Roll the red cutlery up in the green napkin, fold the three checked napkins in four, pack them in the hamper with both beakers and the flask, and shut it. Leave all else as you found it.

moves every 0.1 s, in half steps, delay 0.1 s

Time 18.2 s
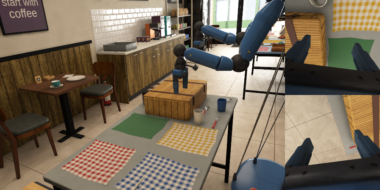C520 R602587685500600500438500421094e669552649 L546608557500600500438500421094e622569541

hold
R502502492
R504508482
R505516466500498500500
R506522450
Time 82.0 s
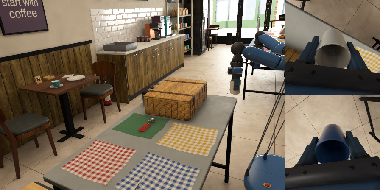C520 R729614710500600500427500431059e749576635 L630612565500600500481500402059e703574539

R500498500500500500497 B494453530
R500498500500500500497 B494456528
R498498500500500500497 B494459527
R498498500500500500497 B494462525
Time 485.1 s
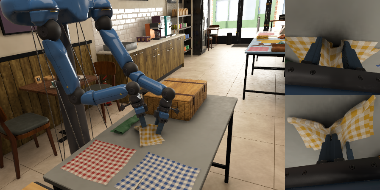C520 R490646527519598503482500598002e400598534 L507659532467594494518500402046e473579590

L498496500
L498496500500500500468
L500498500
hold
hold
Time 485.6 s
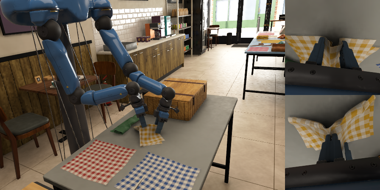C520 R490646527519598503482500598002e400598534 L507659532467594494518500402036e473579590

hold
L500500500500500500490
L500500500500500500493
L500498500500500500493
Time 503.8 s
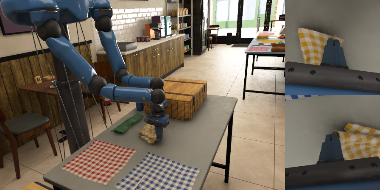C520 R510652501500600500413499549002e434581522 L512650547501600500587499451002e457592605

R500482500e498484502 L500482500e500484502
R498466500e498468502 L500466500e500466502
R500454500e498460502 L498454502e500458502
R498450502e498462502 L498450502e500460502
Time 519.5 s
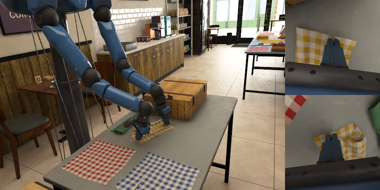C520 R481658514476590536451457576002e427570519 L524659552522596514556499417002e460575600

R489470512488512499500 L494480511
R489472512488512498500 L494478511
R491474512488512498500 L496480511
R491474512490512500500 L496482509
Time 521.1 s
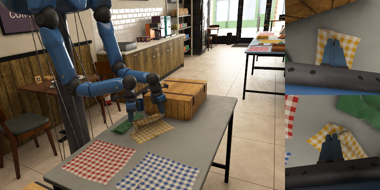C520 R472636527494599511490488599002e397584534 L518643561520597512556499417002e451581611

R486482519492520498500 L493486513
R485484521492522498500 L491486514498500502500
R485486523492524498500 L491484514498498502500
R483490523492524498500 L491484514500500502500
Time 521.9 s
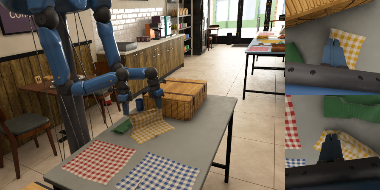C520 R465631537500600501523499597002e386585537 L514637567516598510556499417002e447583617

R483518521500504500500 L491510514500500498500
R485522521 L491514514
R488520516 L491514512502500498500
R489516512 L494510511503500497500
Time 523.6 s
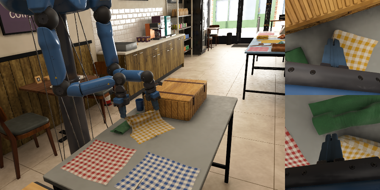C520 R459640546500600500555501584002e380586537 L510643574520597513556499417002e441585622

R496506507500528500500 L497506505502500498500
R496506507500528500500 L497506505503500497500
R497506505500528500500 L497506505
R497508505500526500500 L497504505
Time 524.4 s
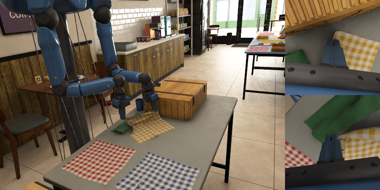C520 R458643548499600500584501554002e379586537 L508645576523596515557499418002e439585624

L500500500
hold
hold
R500492498498492500500 L500494500498500500500
R503482495494484499500 L500486500494500499500
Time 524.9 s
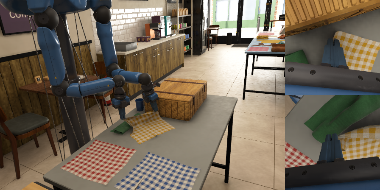C520 R458643549499600500585501553002e379586537 L508645576524596516556500417002e439585624

R504472491490478498500 L500478502492500498500
R504466491488472498500 L498472502490498498500
R504464491488468498500 L498466500488498498500
R506462489488468498500 L500464500488498498500
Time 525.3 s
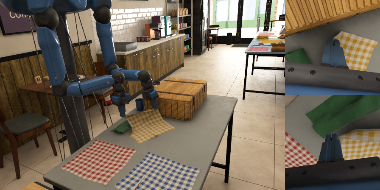C520 R458638547501600494575503566002e379586537 L508641576524596510557494418002e437585626

R506462489488468498500 L500464502488498499500
R506462489488468498500 L500464500488498499500
R506464489488468499500 L500464500488498498500
R506464491488468499500 L498464500488498498500
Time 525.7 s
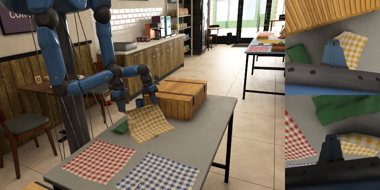C520 R460628544507599485554509584002e379586537 L508632576526597500558485420002e434585629

R506462491488468498500 L500462502488498498500
R506462491488468498500 L500462500486500497500
R506464489488468498500 L498464500486500497500
R508464490488468498500 L498464500488498498500
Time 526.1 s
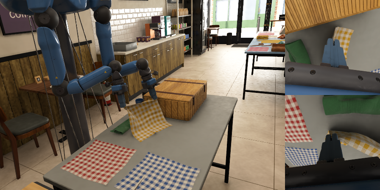C520 R461621543512597479535516593002e379586537 L508625576527596492558477422002e432586631

R508464491488468498500 L500464500488498498500
R508462491488468498500 L500464500488498499500
R506462491488468498500 L500462502488498499500
R506462491488468498500 L500462502488498498500
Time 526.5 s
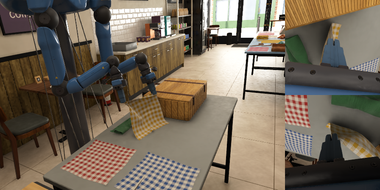C520 R463613540520595475511524597002e379586537 L508617576529594483559469425002e431586632

R506464491488470498500 L498464500488498498500
R508464491488470498500 L498464500488498498500
R508462491488468499500 L500462500486498497500
R508462491488468499500 L500462500486498497500
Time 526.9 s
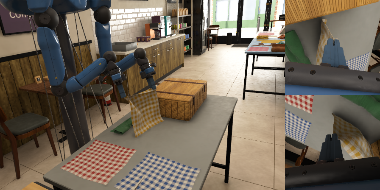C520 R464605539528592472488532594002e378586537 L507608576531592475559461430002e429585633

R508462493488468498500 L500466500488498499500
R508464493488470498500 L498472502492500500500
R506472493490476498500 L500478502494500499500
R503480497494484499500 L500484500494500499500
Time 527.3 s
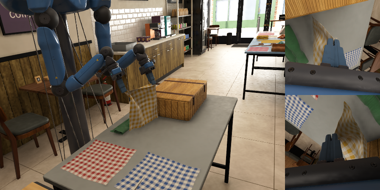C520 R466596537536589472467540585002e379586537 L507601576532589467560454434002e429585633

R502490498498492500500
hold
R500500500
hold
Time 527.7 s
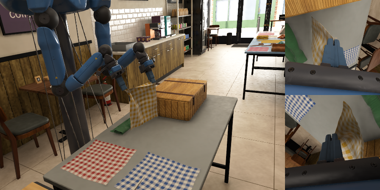C520 R467594536538588473461543581002e379586537 L507599576532588465559452435002e429585633

hold
hold
hold
hold
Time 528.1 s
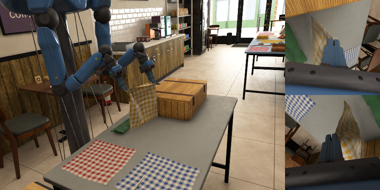C520 R467594536538588473461543581002e379586537 L507599576532588465559452435002e429585633

hold
hold
hold
hold
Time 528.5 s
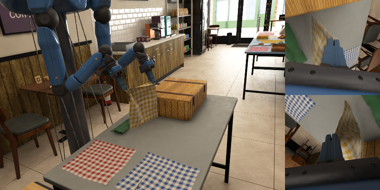C520 R467594536538588473461543582002e379586537 L507599576532588465559452435002e429585633

hold
hold
R493502505495496497500 L495500505497500497500
R486502507491492492500 L487500512493500494500
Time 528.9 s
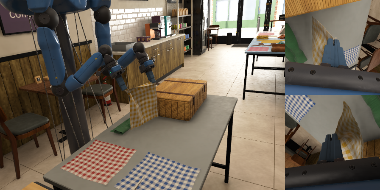C520 R467594536538588473461543582002e379586537 L507599576532588465559452435002e429585633

R479502510488488489500 L482498517491498492500
R480504508486488491500 L482498517492498490500
R492508498488488498500 L490504508493500492500
R507512487491490504500 L504510499
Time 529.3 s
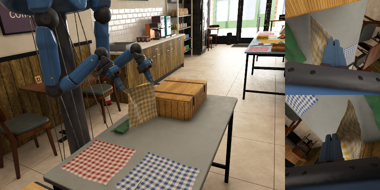C520 R463595538546583468458552574002e370585534 L504599579537584460557446439002e420584638

R517514479494492507500 L518512492
R521512478498494510500 L524514485503500503500
R519512479500496510500 L524514483505500503500
R516512481498496508500 L522512484505500503500
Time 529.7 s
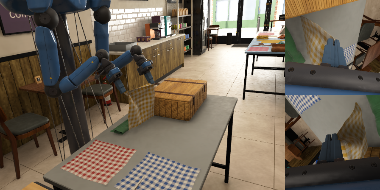C520 R466597535545584468450553569002e371585535 L506601577537583459557445439002e421585638

R514514481498496508500 L519512486505500503500
R514514481498498508500 L519512486505498503500
R516516481500498508500 L519514486503498503500
R516516481500496508500 L521516486503500503500
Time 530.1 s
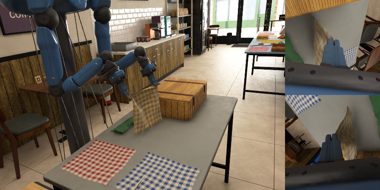C520 R470601531541586469445550567002e375585536 L511604574535586462558449437002e428585634

R516516481498496508500 L521518486505500503500
R516518483499498506500 L522518484
R516518483501500506500 L519518486503498503500
R514518483501500506500 L519518488503498503500
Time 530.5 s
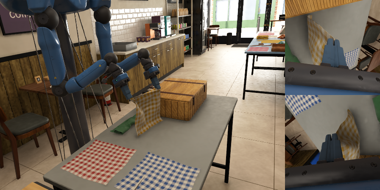C520 R474604527537588470441547566002e379586537 L515608570533587464559452435002e432586631

R514518483 L519518488503500503500
R514520484501502504500 L519518488504500501500
R514520484501502506500 L519520488504500501500
R515520485 L519520488503498503500
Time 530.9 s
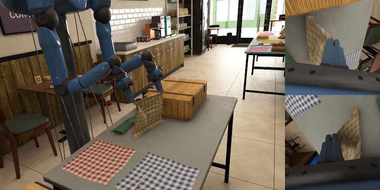C520 R477609524534589471440544566002e383585537 L518612567531589466560454435002e437585628

R516520483501500504500 L519520488505498503500
R514520483501502504500 L519520488
R514520484501502504500 L517520487504500501500
R514520484501502504500 L517520487503500503500
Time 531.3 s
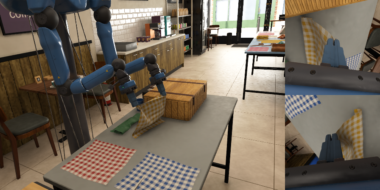C520 R481613521532591472439542567002e387585537 L522617564529590468561457434002e441585625

R514520484501502506500 L519520488503500503500
R514520484 L519520488504500501500
R514520483501502504500 L519520488504498501500
R514520483501502504500 L517520487503498503500
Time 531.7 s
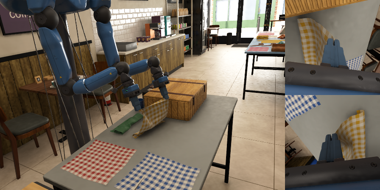C520 R485618518529592473438539568002e390585537 L526622560527592470562460432002e445584622

R514520484501500504500 L519518488504500501500
R514520484501500504500 L519520490504500501500
R514520484501502504500 L519520490503500503500
R512520484501502506500 L517520489503500503500
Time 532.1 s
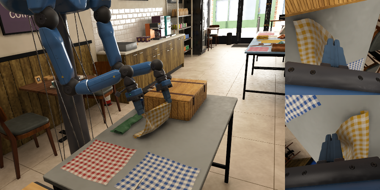C520 R488623515526593474437537568002e395584536 L529626557525593472563462432002e449583619

R511516486 L517516489504498501500
R509512488501502504500 L514512493
hold
hold
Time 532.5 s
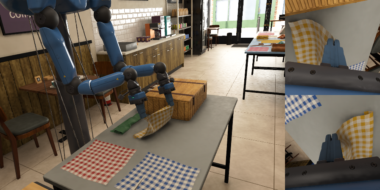C520 R491627512523594475436534569002e399584535 L532630555524594474564465431002e453582616

hold
hold
R498500498
L502500502502500500500
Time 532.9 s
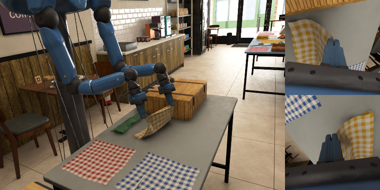C520 R491627512523594475436534569002e399583535 L532630555524593474564465431002e453582616

hold
hold
hold
B502500500
B509500500
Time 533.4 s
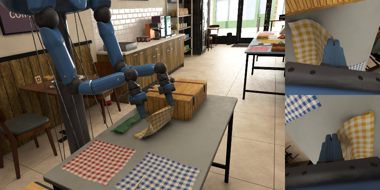C520 R491627512523594475436534569002e399583535 L532630555523594474564465431002e454582616

L504500501 B517500500
B523500500
B527500500
B527500500
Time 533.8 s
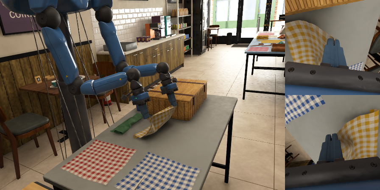C520 R496626509523594475437534569002e404583532 L537630552524594474564465431002e459582613

B522500500
B514500500
R491494502498500500500 B506500500
hold
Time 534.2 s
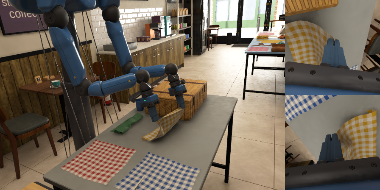C520 R506627503522594475436533569002e413583527 L548631546523594474564466431002e468582608

hold
hold
hold
R501502496
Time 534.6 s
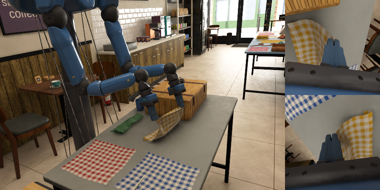C520 R505626504523594475436534569002e413583527 L546630547524594474564465431002e468582608

hold
hold
hold
hold
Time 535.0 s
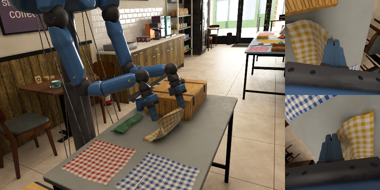C520 R506627504523594475436534569002e413584527 L547631546523594474564465431002e468582608

R500498500500500500500 L500498500500500500500
R500504500 L500504500
R500516498e500516500 L502518500e500516500
R498532498e500534500 L502532502e500534500
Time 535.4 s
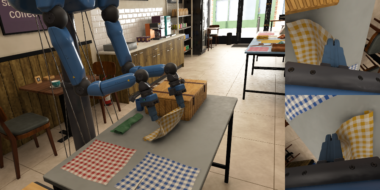C520 R505627504524594475436534569002e413584527 L546631546523594474564465431002e468582608

R498540500e500542500 L502540502e500542500
R498540500e500540500 L502540502e500540500
R498530500e502534500 L502530502e500534500
R498514500e502518500 L500514502e500520500
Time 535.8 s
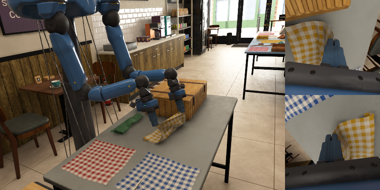C520 R505636504524594475436534569002e413593527 L547640546523594474564465431002e468592608

hold
hold
hold
hold
